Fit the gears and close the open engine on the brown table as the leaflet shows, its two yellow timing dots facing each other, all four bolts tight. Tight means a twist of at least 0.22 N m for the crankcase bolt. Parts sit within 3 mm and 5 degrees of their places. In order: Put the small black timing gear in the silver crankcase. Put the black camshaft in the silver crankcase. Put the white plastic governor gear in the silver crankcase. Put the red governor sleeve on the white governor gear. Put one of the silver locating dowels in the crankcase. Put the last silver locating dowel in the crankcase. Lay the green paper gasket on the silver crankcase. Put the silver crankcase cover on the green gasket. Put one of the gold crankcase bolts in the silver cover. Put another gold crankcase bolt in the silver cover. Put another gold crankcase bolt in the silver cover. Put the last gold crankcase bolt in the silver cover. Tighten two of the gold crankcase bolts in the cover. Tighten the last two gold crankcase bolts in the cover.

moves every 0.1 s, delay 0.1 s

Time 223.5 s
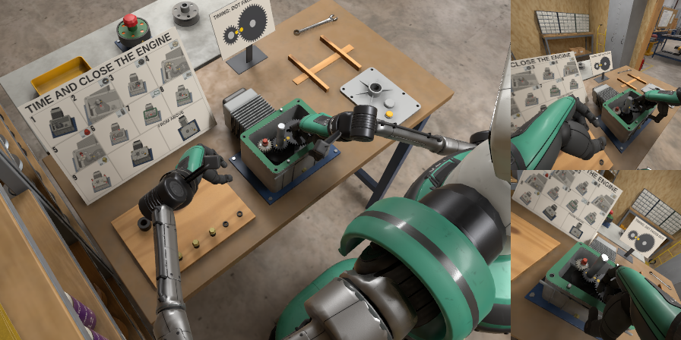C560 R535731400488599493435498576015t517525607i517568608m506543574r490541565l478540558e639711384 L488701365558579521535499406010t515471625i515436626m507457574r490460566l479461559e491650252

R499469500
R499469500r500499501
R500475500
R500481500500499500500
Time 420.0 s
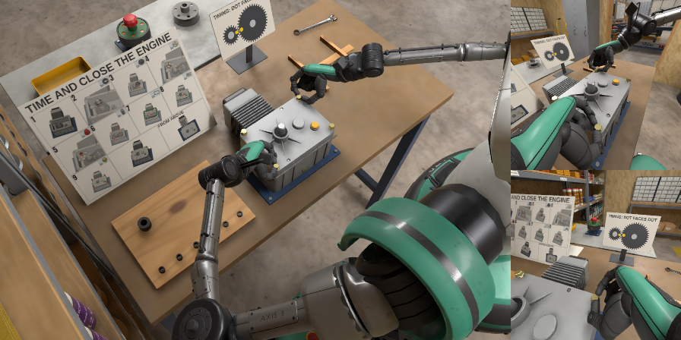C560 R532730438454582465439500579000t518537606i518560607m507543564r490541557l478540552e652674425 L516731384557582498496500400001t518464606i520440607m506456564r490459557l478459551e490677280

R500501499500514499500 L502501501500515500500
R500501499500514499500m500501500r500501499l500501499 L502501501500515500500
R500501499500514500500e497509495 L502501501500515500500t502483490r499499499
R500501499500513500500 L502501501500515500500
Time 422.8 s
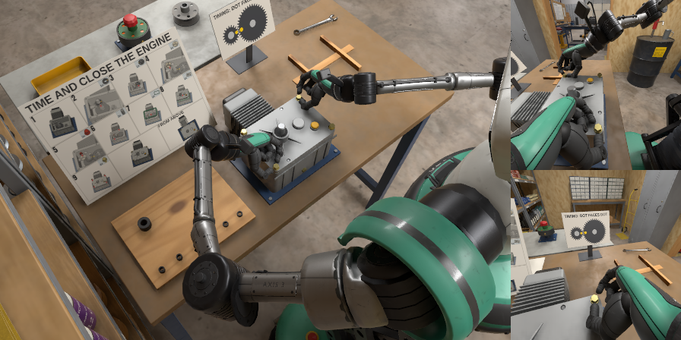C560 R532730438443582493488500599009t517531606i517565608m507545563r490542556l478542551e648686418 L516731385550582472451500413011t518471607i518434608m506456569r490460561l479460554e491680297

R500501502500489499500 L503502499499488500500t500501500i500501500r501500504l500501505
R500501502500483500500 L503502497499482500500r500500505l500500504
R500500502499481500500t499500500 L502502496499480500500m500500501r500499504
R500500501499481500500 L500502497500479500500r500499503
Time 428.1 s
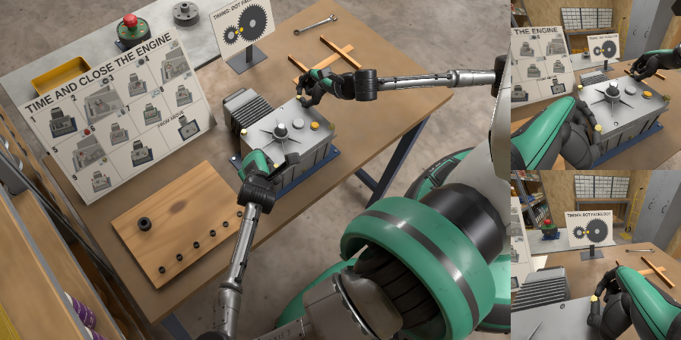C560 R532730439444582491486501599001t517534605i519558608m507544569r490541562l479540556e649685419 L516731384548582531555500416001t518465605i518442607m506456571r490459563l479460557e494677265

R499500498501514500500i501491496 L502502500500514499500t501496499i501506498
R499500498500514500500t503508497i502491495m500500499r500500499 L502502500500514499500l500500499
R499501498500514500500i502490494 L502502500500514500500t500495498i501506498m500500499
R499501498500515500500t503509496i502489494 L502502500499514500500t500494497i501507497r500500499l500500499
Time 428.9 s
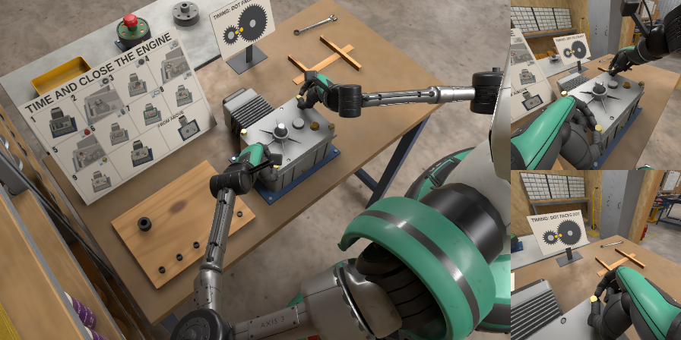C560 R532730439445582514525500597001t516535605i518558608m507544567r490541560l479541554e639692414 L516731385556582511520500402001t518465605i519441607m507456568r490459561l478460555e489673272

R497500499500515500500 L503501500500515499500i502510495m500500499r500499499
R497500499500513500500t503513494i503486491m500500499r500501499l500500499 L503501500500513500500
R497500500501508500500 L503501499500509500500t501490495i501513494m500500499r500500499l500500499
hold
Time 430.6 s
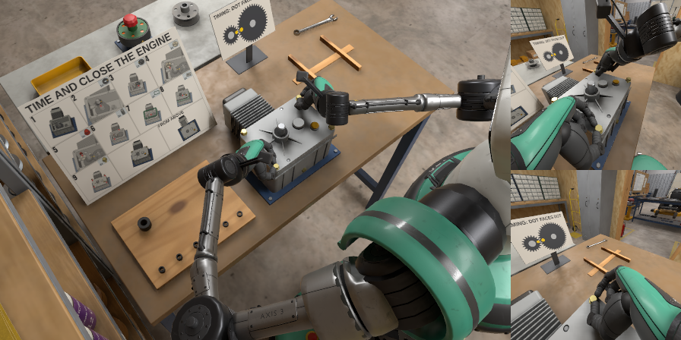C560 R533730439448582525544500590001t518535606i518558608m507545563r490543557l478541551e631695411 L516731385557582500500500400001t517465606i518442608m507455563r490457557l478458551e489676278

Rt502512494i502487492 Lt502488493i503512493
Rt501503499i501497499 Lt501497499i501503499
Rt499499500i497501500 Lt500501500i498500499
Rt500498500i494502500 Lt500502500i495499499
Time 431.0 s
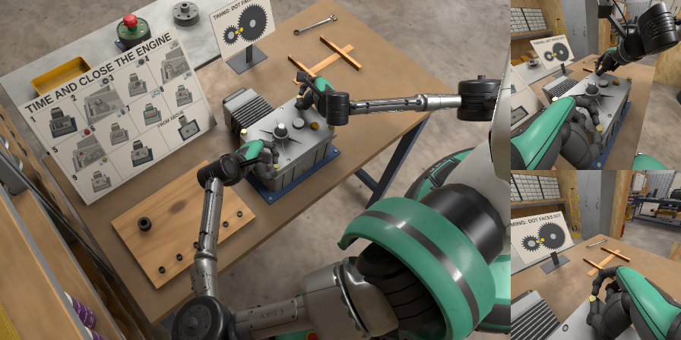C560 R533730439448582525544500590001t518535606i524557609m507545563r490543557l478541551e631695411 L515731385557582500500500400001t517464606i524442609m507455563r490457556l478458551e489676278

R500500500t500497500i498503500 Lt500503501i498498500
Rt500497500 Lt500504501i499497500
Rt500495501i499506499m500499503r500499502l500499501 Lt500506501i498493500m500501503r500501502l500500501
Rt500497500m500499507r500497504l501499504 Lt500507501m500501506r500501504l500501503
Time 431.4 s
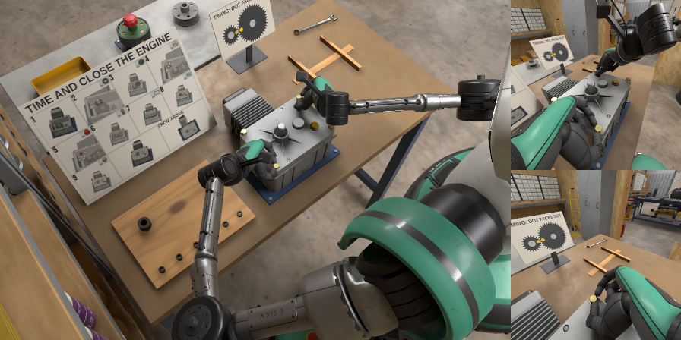C560 R533730439448582525544500590006t517532606i518560608m507545563r490543557l478541551e631695411 L516731385557582500500500400005t517467606i518440608m507455563r490457556l478458551e489676278

Rt500498500m500498507r500499503l500499503 Lt500506500i499496500m500502507r500502506l501503504
Rm499500506r500497504l501499505 Lt501501500m500500506r500500504l501501504
R499500500500498500500m499500504r500498504 L500500499500498500500t500498500m500500505r500500502
R498499501499492500500m500501503l501499504 L502501498499492500500t500498500r500500502l500500502
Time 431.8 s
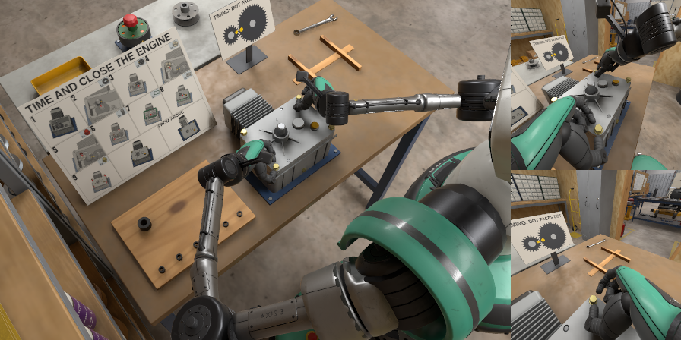C560 R533730439448582525544500590011t517528606i518565608m506543571r490540562l478540556e631695411 L516731385557582500500500400013t518473607i517434608m507456572r490458562l478460556e489676278

R497499501499486500500m500500502r500500502l500500502 L504502497499486500500l500500502
R499499502500482500500l500500502 L504502497499483500500r500500502
R500500501500482500500r500501501 L503502497500482500500r500500502l500500502
R501500501500482500500r500501501 L502502497500482500500r500501501
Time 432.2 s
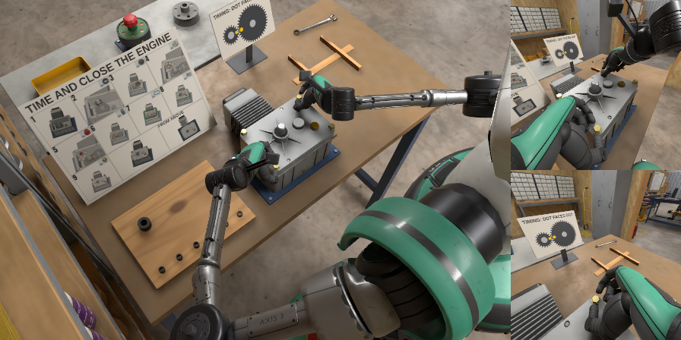C560 R531730439445582516528500596011t518528606i518566608m506543574r490539564l479539559e636693413 L516731385556582509516500401012t517472607i517434607m507456574r490459564l478460558e489674274

R500500501499482500500r500501501 L501502497500482500500r500501501l501500501
R501500501500482500500e520486510 L501502498499482499500l501501501
R500499502500482501500r500500501 L501502498499482499500
R500499502500482501500 L501502498499482500500i500500501
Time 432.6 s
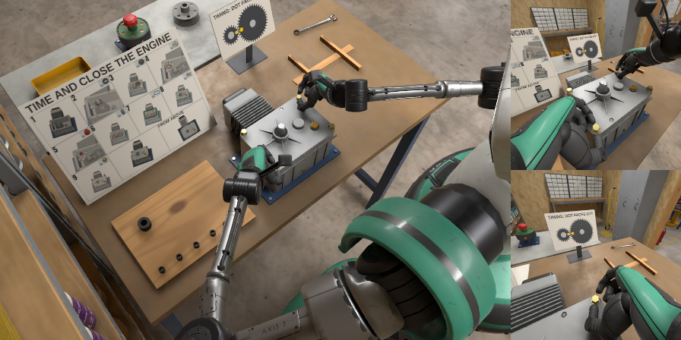C560 R532730439443582502504500600011t518528606i518566608m506543574r490540566l479539560e644689416 L517731384553582523540500408012t517472607i517434607m507456574r490459566l479461559e490673269

R500500501499484500500 L501502498500484500500
R500500500499490500500 L500502499500490500500
hold
Li499501501
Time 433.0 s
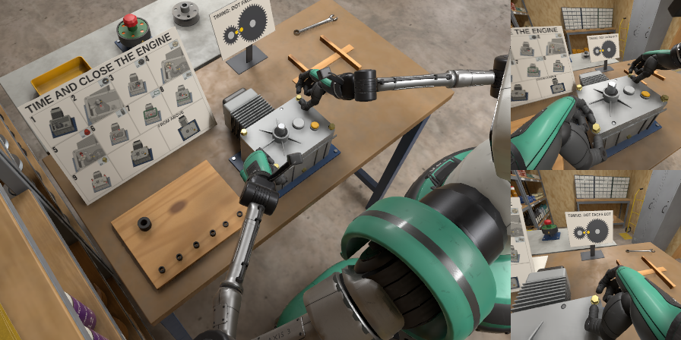C560 R532730438444582489482501598011t518528606i518566608m506543574r490540566l479539560e649685419 L517731384547582533558500419012t517472607i518434608m507456574r490460566l479461560e494677265

hold
hold
R501500501500495500500 L500502499499495500500
R501500501500487500500 L501503498499488500500i499499500
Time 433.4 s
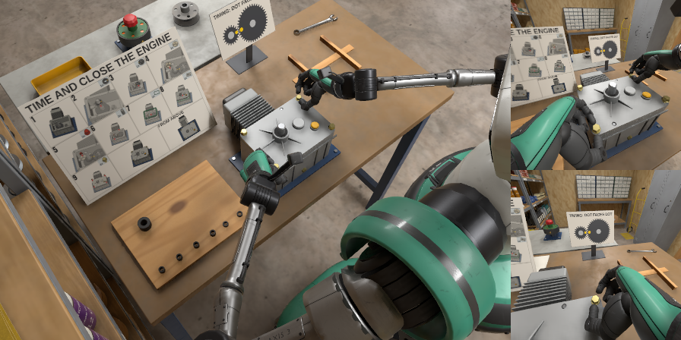C560 R532730438444582488480501598011t518528606i518566608m506543574r490540566l479539560e649684419 L517731384546582534560500420011t517472607i517435608m507456574r490460566l479461560e494677265

R501500502500482500500 L501502498499482499500
R500500501500480500500 L501502498500481500500
R500500502500480500500 L500502499500481500500e515519499
R500500501500481500500 L500502500500481500500
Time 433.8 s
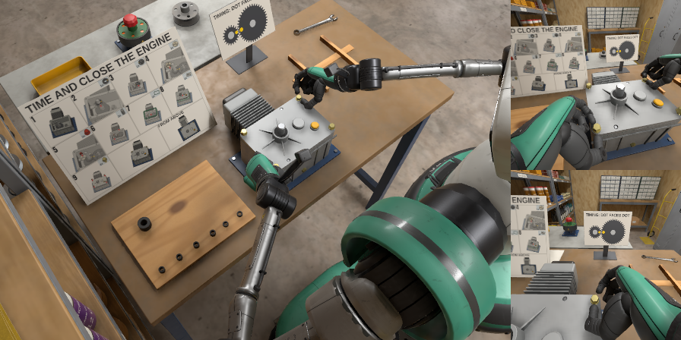C560 R532730438449582474455500589011t518528606i518566608m506543574r490540566l479539560e652679423 L517731384536582544577500436011t517472607i517435608m507456574r490460566l479461560e500684264

R500500502500481500500 L500502500499485500500
R500500502500481500500 Li499499501
R500499502499481500500e494478512
R499499501499481500500 L500502499500500499500
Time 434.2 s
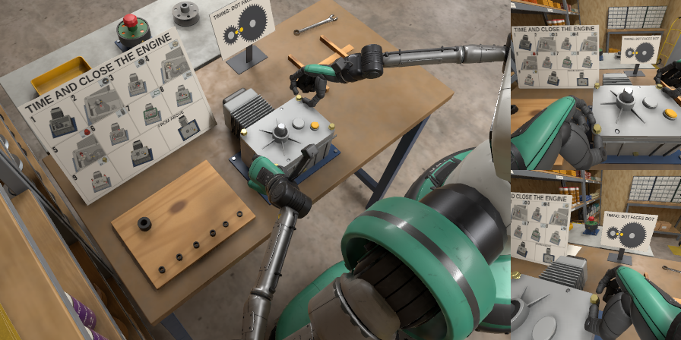C560 R532730438457582463435500576011t518528606i518566608m506543574r490540566l479539560e652674425 L517731384530582548585500447011t517472607i517435607m507456574r490460566l479461560e503688264

R499499502500486501500 Li499498501
hold
R500500500500498500500
Rt500501500i500499500 Lt500499500i499500501
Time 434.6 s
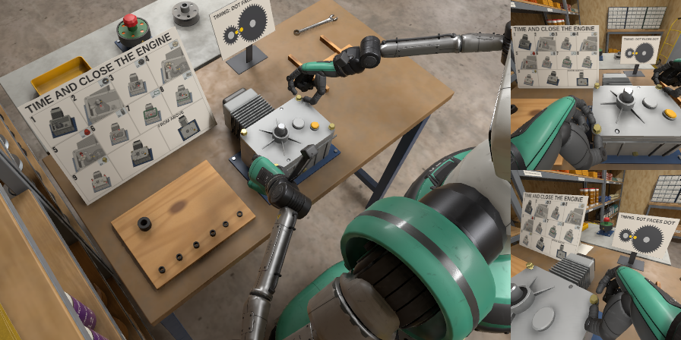C560 R532730438462582457424500565011t518528606i518566608m506543574r490540566l479539560e649668428 L517731384531582549585500447011t517472607i517435608m507456574r490460566l479461560e503688264

Rt500505500i501495500 L499502500t500495500i500504501
L499502500
Ri500495500 Li501505500
Ri500495500 Lt500498500i501505500
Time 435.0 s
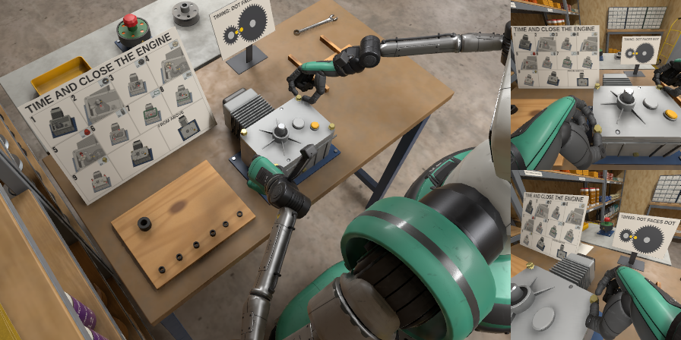C560 R532730438463582456424500565005t518533606i518561608m506543574r490540566l479539560e649668428 L516731384531582549585500447006t517468607i518438608m507456574r490460566l479461560e503688264

Rt500501500i500495500 Li500505500
Rt500502500i500499500 Lt500498500i499500500
R501500499500504500500t500503500i500500499 L501502500499503500500t500497500
R501500498500509500500t500503498i501494497r500500499l500500499 L501502500500509500500t501498498i501504498l500500499
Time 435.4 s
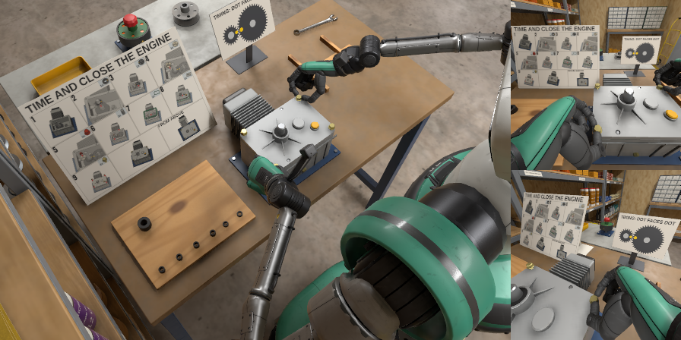C560 R532730439463582456424500565002t517534606i518559608m506543574r490540566l479539560e649668428 L516731384531582548585500447003t517466607i518440608m507456574r490460566l479461560e503688264

R501500498500512500500t502510494i503487493m500500497r500500497l500500497 L500502500500513500500t500499498i501505498m500500499r500500499l500499498
R500501499500513500500t502510494i503486492l501500497 L500502500500514500500m500500498r500500498
R500501498500513500500t501511494i502485491m500500497r500500497 L501501500499514499500m500500498
R500500498500513500500t501512494m500500497r500500497l501501498 L501501500499514499500t500498499m500500498r500500498l500500499
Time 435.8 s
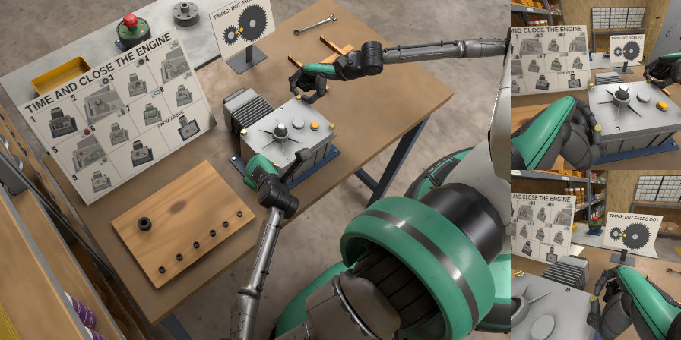C560 R532730439456582463436500577001t518535605i521558608m506543571r490540563l479539557e651671427 L516732384538582543575500433002t518466605i519441607m507456572r490459564l479460558e499684264

R500500498500513500500t502513494i501485491m500500497r500500497l500500498 L502501500500514500500t500497499i500504499m500500498l500500499
R501501498500513500500t503513493i501484490m500500497r500500497l500500498e500510495 L502501500500514500500i501505499r500500498l500500498
R501501498500513500500t504514493m500500497l500500498 L502501501500514500500t501496499i501506499m500500498
R500501497500513499500t504515492i504483489m500500497r500501498l500501498 L502501501500514499500i501507498
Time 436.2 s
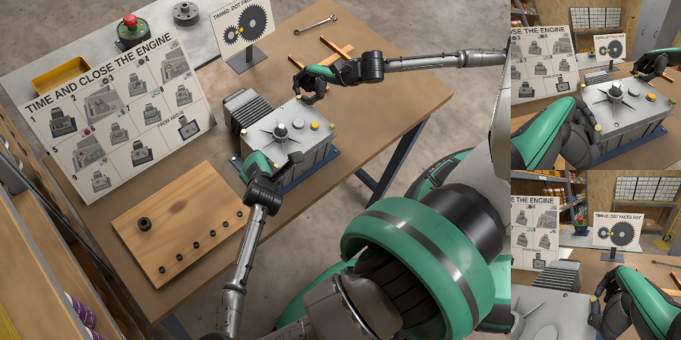C560 R532730439450582472451500587001t517535605i518558609m506543567r491540560l479540555e652675424 L516731384546582534561500420001t517465605i518441607m507456570r490460562l478460556e495678265

R499501497500513499500 L502501500500514499500t501495498r500499499
R499501497500513500500t504516491i504482487m500501498r499501498l500501498 L503502500500514500500i501507497
R499501498500513500500 L503502500500514500500t501493497i502508497m500500499l500499499
R499501498500514500500 L503502500499514500500i502508496r499500499
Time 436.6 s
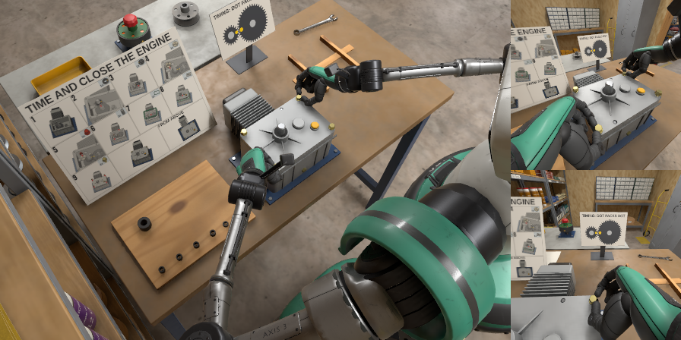C560 R532730439445582483470500595001t516535605i518558609m506544564r490541557l478541552e652680422 L516731384552582524543500410001t518465606i518442607m507456569r490459561l478460555e490673268

R498501498500514500500t505517491i505481487m500501499r500501499l500501499 L503502500499514500500t501492496i502509496m500500499
R498501498500513500500 L503501500500514500500i501510495m500500499r500500499l501500499
R498501498500509499500 L503501500500514500500t501491495
Rr500502499 L503501500500514500500i502511494m500500499r500499499
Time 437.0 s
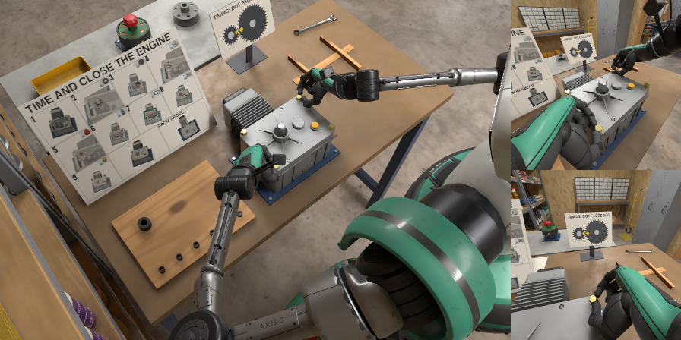C560 R533730439443582492485500599001t515535605i518558609m506545563r490542557l478542551e650683420 L516731384555582516528500404001t518465606i518441607m507456568r490459560l479459554e489672271

L503501500500511499500
R496501499499500500500 Lt501489494i502512493m500500499r500499499l500500499
L504501499
Lt502488494i503513493m500499499r500500499
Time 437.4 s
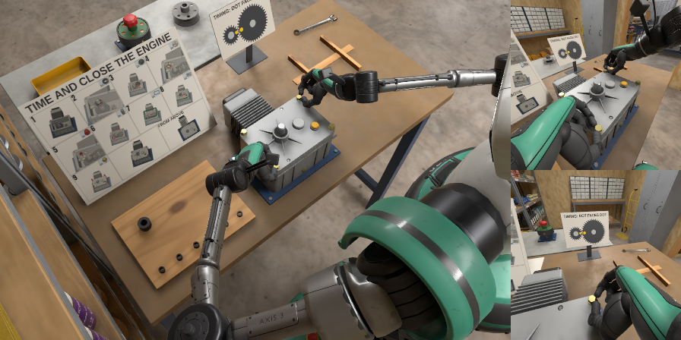C560 R533730439443582493488500599001t516535605i518557608m506545563r490543556l478542551e649684419 L516731385557582509516500401001t517465606i518441607m507456567r490458559l479459554e489673274

hold
Lt502487493i503514492m500500499r500500499l500499499
hold
R499500500500500500500 L499500500500500500500t502486492i503515491m500500499r500499499
hold
Lt502484491i504518490m500499499r500500499l500500499
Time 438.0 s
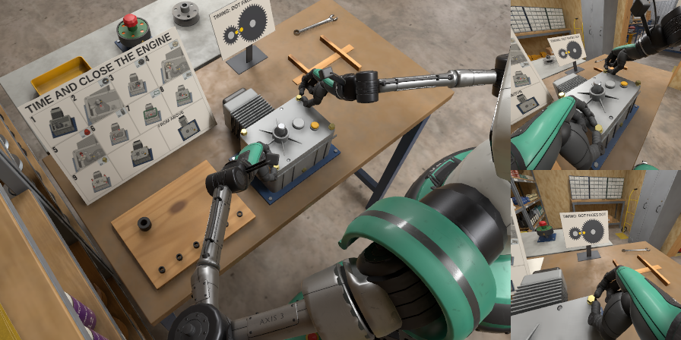C560 R534730439443582493488500599000t516536606i519555607m506545563r490543556l478542551e649684419 L516731385557582509517500401001t518465606i519442608m507456565r490457558l478458552e489673274

Rt505518489i504484489 Lt502483490i503518489m500500499
Lt503482489i504519488m500500499r499500499
hold
Rt503512493i502489493 Lt502487493i503513492r500500499
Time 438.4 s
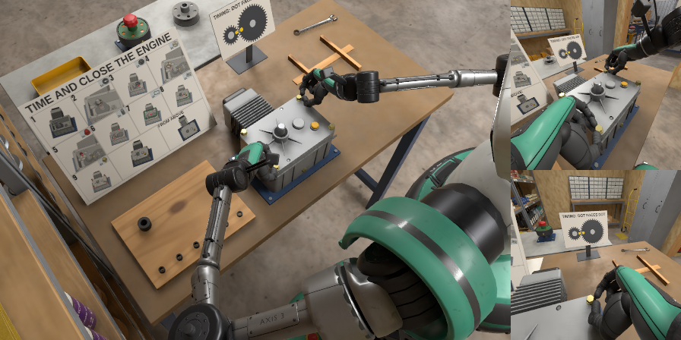C560 R534730439443582493488500599000t516537606i519555607m506545563r490543556l478542551e649684419 L516731385556582510517500401001t517465606i518442608m507455564r490457557l478459551e489673274

Rt501503499i501497499 Lt501497499i501503499r501500500
Rt500499500i499500500 Lt500501500i500499500
Rt500498501i499501500 Lt500502500i500498500
Rt500497501i499503500 Lt500503500i500497500
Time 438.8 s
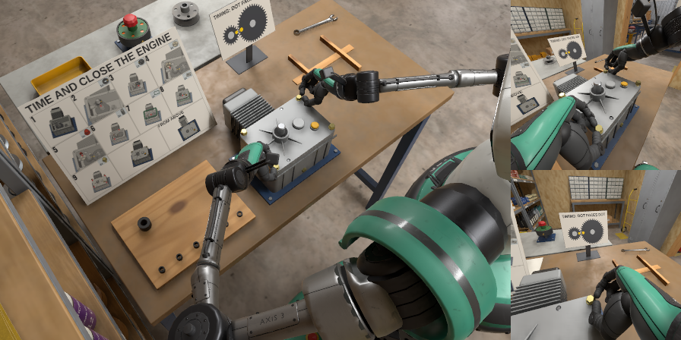C560 R533730439443582493488500599000t516536605i519555608m506545563r490543556l478542551e649684419 L516731385557582509517500401002t517465606i518442608m507455564r491458557l478459551e489673274

Rt501497501i500503499 Lt500503500i500497500
Rt501493500i498509499m500499503r500499502l500499501 Lt500506500i499492500m500501503r500501502l500500501
Rt501492501m500499506r500500504l500500503 Lt500505501i499492500m500500506r500501504l500500503
Rt501497500m500498507r500499504l500499503 Lt500502500i498493500m499500506r499501503l500501503
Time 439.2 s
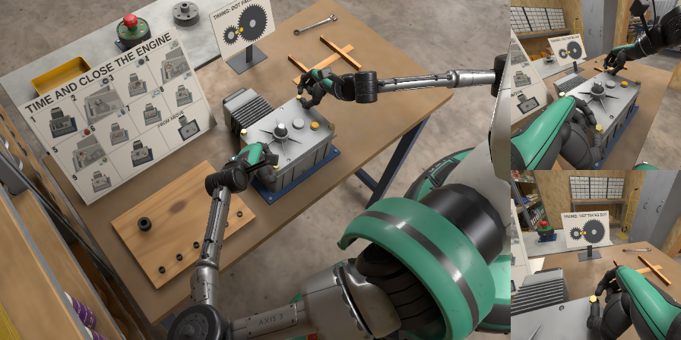C560 R532730439443582493488500599009t516530606i518563607m506544565r490543557l478541552e649684419 L515731384557582509517500401009t517471606i518436608m507456566r491458558l478459552e489673274

Rt501500500i500501501m500500506r500497504l501498506 Lm499500506r500503504l501502505
R500500500500498500500m500500505r500497504 L501500500500498500500m500501505r500502504l501502504
R497500498500492500500r500499505l500500503 L503502498499492500500l500500503
R495501498500486499500l500500502 L505502497499486500500i499500500r500500502l500500502
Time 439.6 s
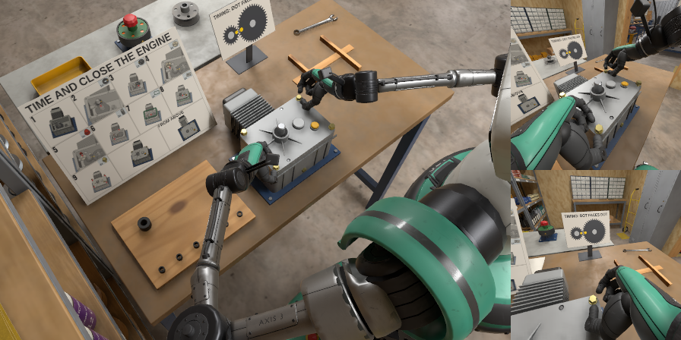C560 R532730439443582490483500599011t517528606i518566608m506543573r490540563l478540558e649684420 L516731385556582512521500402012t517471606i517432607m506457574r490461564l478461558e489672273

R496501499500483499500m500500501r500500502 L505502496499482500500i500501501
R499500500500482500500r500500501 L504502497500481500500i500502501r500499502l501501501
R500500501500482500500 L502502497500481500500i500502501
R500500501499483500500 L501502498500481500500i499502501
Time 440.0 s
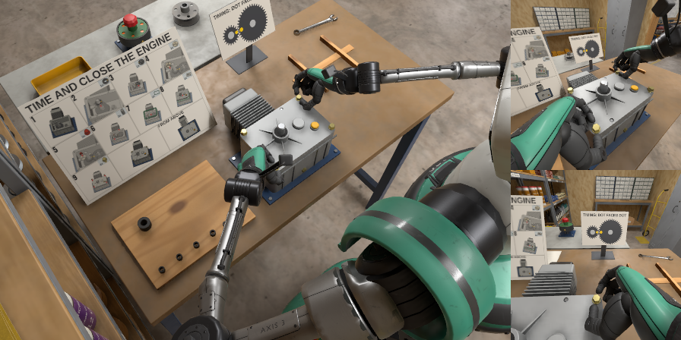C560 R531730438447582479463500593011t517529606i518565608m506543574r490540566l478539559e651681422 L517731384552582524542500409012t517471606i517433607m507457574r491460565l479461559e489672269

R500500501499483500500 L501502498499481500500
R500500501500483501500 L501502499499481499500i500501501
R500499502500483500500 L501502499499481499500
R499499502500485500500e496482510 L500502499500482500500
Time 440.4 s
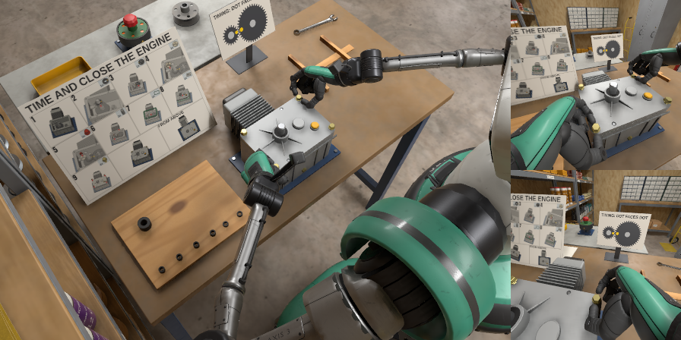C560 R532730438455582465439500579011t518529606i518566608m506543574r490540566l478539559e651674425 L517731384544582537566499425010t517471606i518435608m507457574r491460566l479461559e495678265

R499499501500491500500 L500502499500489500500
hold
L499502499499499500500
Li499500500
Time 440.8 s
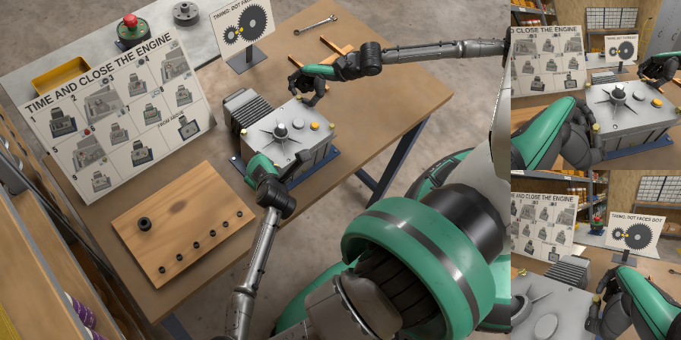C560 R531730438458582462433500574011t518529606i518566608m506543574r490540566l478539559e650671427 L517731384540582542573500431010t517471606i518435608m507457574r491460566l479461559e497681264

hold
Li499499500
R500500501500494500500 L499502500500506500500i499499501
R500500502500487500500 L499502501500514500500
R500500503500483500500 L498502501499519499500
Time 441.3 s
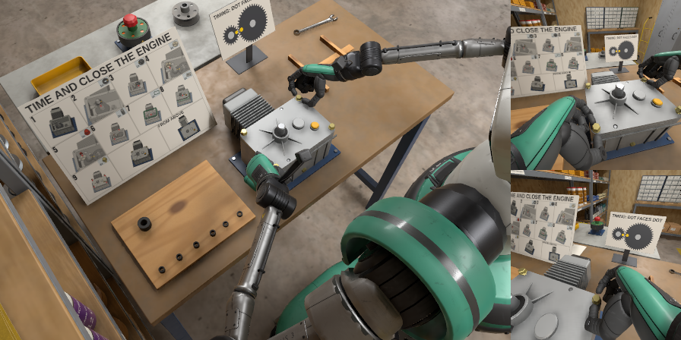C560 R532730437459582461431500573011t518529606i518566608m506543574r490540566l478539559e650670428 L517731384540582541571500430010t517471606i518435607m507457574r491460566l479461559e497680264

R500500503499483500500 L498502502499521499500i499498501
R500499503499487501500 L498502502499521499500
R500499501500493501500 L499502502500521500500
L499501502500515500500i498497502
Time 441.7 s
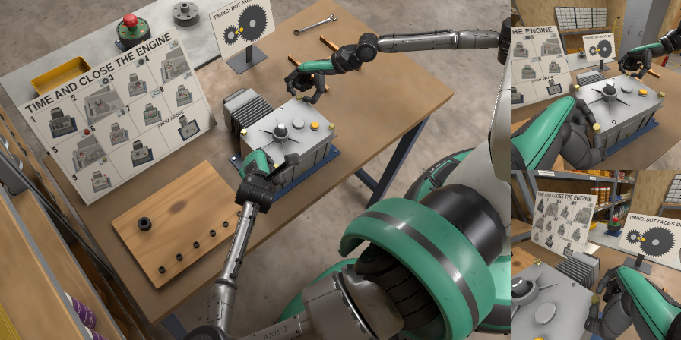C560 R532730438468582452417500556011t517529606i518566608m506543574r490540566l478539559e647668429 L517731384550582528549499413010t517471606i518436606m507457574r491460566l479461559e491673267

L499501501500508500500i498496503
hold
Rt500501500i500498500 Lt500499500i499498502
R500500501t500505500i500495500 Lt500495500i500504501
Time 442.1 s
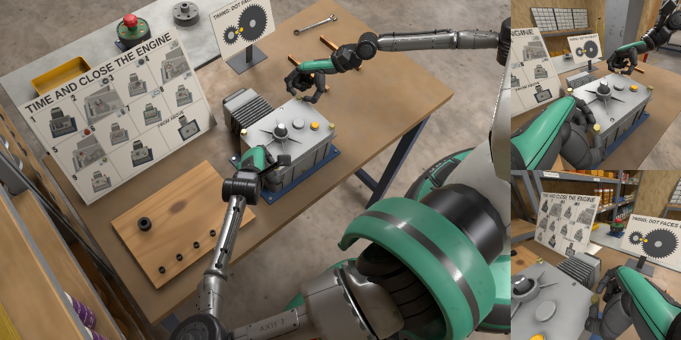C560 R532730438469582452416500554011t517529606i518566608m506543574r490540566l478539559e647668429 L516731384553582521537500407010t517471606i518435607m507457574r491460566l479461559e489671270

Ri500495500
Ri501494500 Li500505500
Ri501494500 L501502499i501505500
Rt500501500i501494500 Lt500499500i500505500
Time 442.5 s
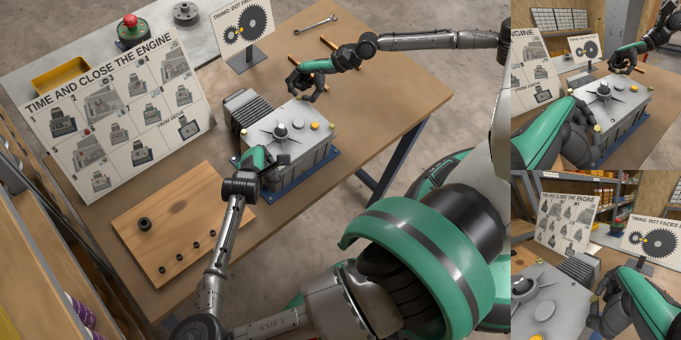C560 R532730438469582452416500554004t518533606i518560608m506543574r490540566l478539559e647668429 L516731385553582521537500407004t517467606i518439608m507457574r491460566l479461559e489671270

Rt500502500i500500499 Lt500498500i500501500
R501500498500504500500t500500499i500497498 L501502499499504499500t500501500i500502499
R501500498500509500500t501502498i501495497m500500499r500500499l501500499 L501502499499509500500t501493496i502509495m500500498r500500498l500499499e496496508
R501500498500512500500i501494497m500500498r500500498e506491502 L501502500499513500500t502487492i503515491m500500497r500500497l500500497
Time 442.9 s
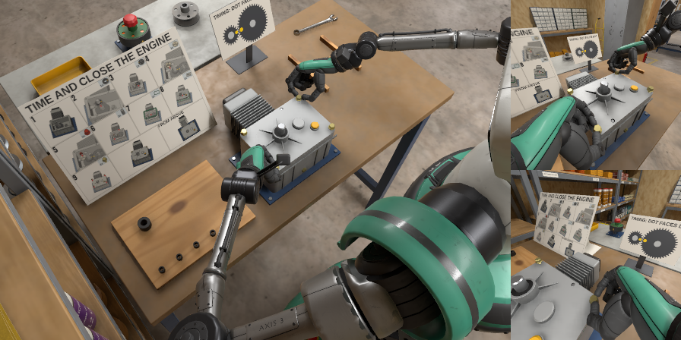C560 R532730438467582453418500558002t517534606i518559609m506543574r490540566l478539559e648667429 L516731385554582519534500406003t517466606i518440608m507457574r491460566l479461559e488670271

R501500498500513500500t500502499i501494497m500500497l500500498 L501502500500515500500t502484490i503517490m500500497
R501500497500513500500t500503499r500501498 L502501500500515499500t502484491i503517490m500500497r500500497l501500497
R501500497500513500500t501504499i501493497m500500498r500501498l500500498 L502501500500515500500t501483491i502518490m500500497r500500497
R501501497500514500500m500500498 L502501500500515500500m500500497l501499498
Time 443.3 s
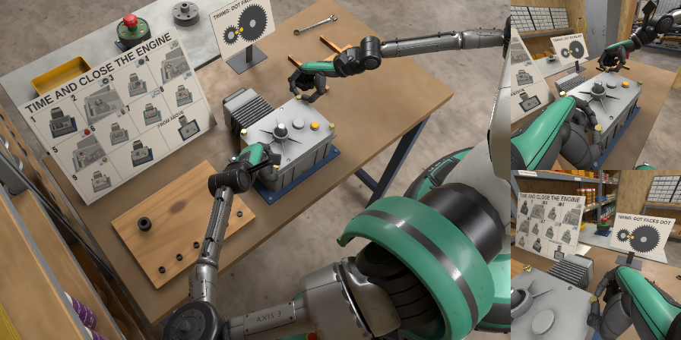C560 R532730439460582459428500569001t517534605i518558608m506544571r490540564l479540557e649666429 L516731385556582510517499402001t518465605i519441607m507457570r491460563l479461556e487670275

R501501497500514500500t502505499i502492496r500500499 L502501500500515500500t502483490m500500497r499500497l500500498
R501501497500514500500t502505498i502491495r500500499 L502502500500515500500
R500501497500513500500 L502501500500515500500t502483489m500500497r500499497l500500498
R500500497500510500500t501506497i501490494m500500499r500500499l500501499 L502501499500515500500
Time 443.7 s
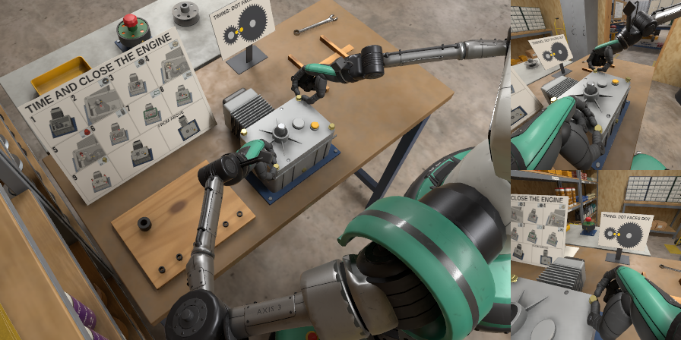C560 R532730439453582467443500582001t517535605i519558609m506544569r490541562l479540556e652671427 L516731385557582498497499400001t518465606i518442608m507457567r490460559l479461554e488673280

L502501499500515500500
Rt502507497i502489494m500500498r500501498l500501499 L502501499500515500500m500499498r499499499l500499499
L502501499500515500500
Rt502509496i503488492l500500499 L502501499500515500500
